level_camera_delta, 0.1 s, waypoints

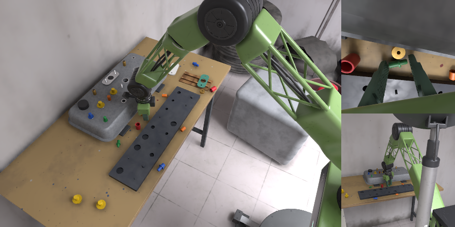R -108 925 749, 0 99 16, 1 -16 99, 42. Camera 933, 0 77 63, 100 0 0

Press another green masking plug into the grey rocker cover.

R500500500500500500483
